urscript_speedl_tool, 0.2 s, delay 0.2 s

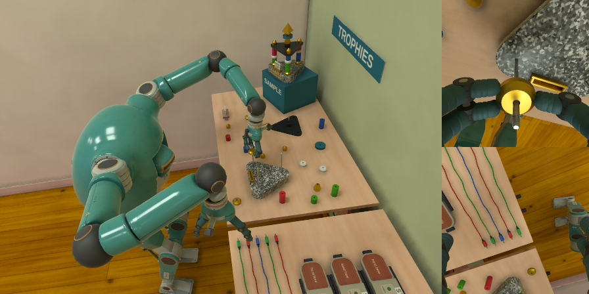R -81 748 476, 0 100 1, -97 0 24, 126, tips 0 -75 146, 12 74 147, -12 74 147. L 33 928 987, -12 99 -5, 37 0 -93, 30, tips 0 25 130, 12 -21 130, -12 -21 130. Base. Camera 1056, -8 66 74, 99 11 0

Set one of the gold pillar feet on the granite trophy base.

speedl(in_tool([0.000, 0.000, 0.000, 0.00, 0.00, 0.00]), a=5) # right
rq_move(0) # right
set_thumb([0.000, 0.000, 0.000]) # right
set_index([0.000, 0.000, 0.000]) # right
set_middle([0.000, 0.000, 0.000]) # right
speedl(in_tool([0.019, 0.000, 0.091, 0.00, -0.62, 0.00]), a=5) # left
rq_move(225) # left
set_thumb([0.000, 0.000, 0.000]) # left
set_index([0.000, 0.000, 0.000]) # left
set_middle([0.000, 0.000, 0.000]) # left
set_base([0.000, 0.000, 0.00])
